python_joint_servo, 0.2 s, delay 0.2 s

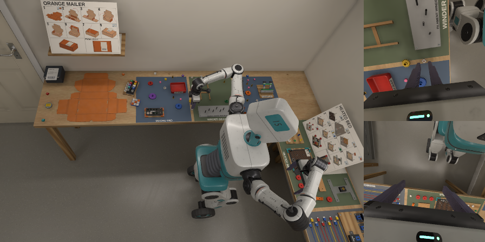R joints -11 136 45 120 -38 86 -128, 303 -217 1064, 0 0 -100, 0 100 0, 128. L joints 103 76 75 128 -94 -90 -23, -176 444 860, 0 0 -100, 1 -100 0, 25. Torso joints 275. Base. Camera -496 -582 2394, 13 50 -86, 99 -8 10
right.servo_j([-0.191, 2.374, 0.778, 2.101, -0.669, 1.507, -2.232])
right.gripper.move(0.128)
left.servo_j([1.806, 1.320, 1.302, 2.230, -1.640, -1.573, -0.410])
left.gripper.move(0.025)
torso.move(0.275)
base.move(0.000, 0.000, 0.000)

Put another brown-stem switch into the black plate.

left.servo_j([1.820, 1.314, 1.317, 2.226, -1.631, -1.543, -0.633])
